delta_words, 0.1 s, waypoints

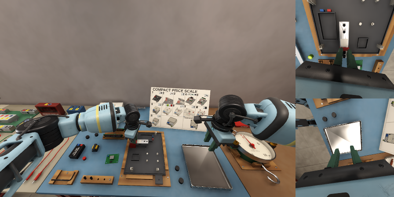R 276 416 262, -1 100 0, 2 0 100, 33. L -77 523 355, 0 100 0, -25 0 -97, 14. Base. Camera 601, 0 55 84, 100 0 0

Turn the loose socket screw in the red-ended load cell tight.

R right 0 tipaway 0 close 1 L away 3 ccw 26 B500500500
